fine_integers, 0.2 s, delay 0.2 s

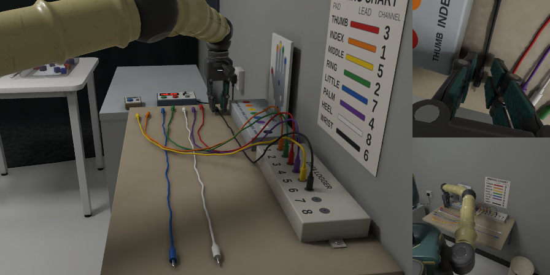R 958 70 829, 0 0 -100, -91 42 0, 23. Base. Camera 242 -920 1219, 52 76 -38, 83 -56 0
95810,7022,82867,-16940,26432,-17,2346,0,0,0

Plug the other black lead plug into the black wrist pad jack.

95755,7038,81786,-16943,26428,-11,2345,-3,0,1
